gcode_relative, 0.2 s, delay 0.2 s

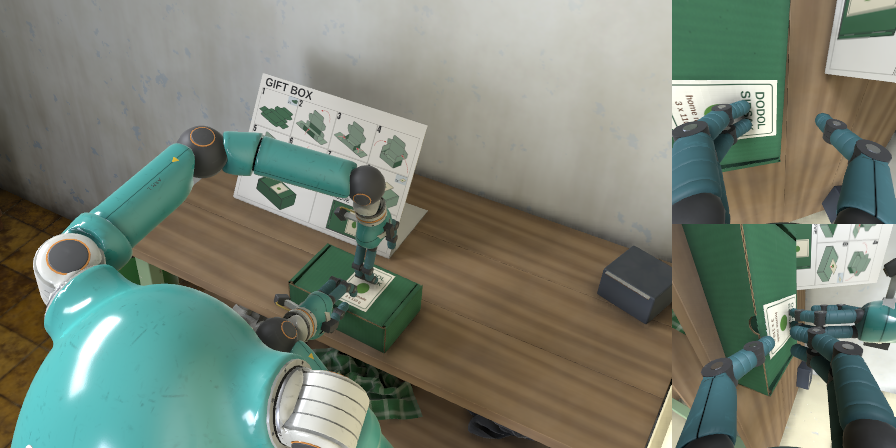R 460 -42 861, 92 -3 -38, 38 -2 92, 17, tips 0 -19 146, 12 15 146, -12 15 147. L 594 -46 861, 26 -2 -97, 97 -4 26, 72, tips 0 44 146, 12 -45 146, -12 -45 147. Base. Camera -531 -625 2032, 65 39 -65, 52 -86 0

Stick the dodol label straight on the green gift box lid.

T1 G91 G1 X3.3 Y-24.8 Z8.1 A-0.1 B6.3 C-0.3 S19.7
T1 M100 (thumb) 0.0 1.2 -0.5
T2 G91 G1 X0.0 Y0.0 Z0.0 A0.0 B0.0 C0.0 S70.4
T2 M100 (index) 0.0 1.0 0.1
T2 M100 (middle) 0.0 0.9 0.3
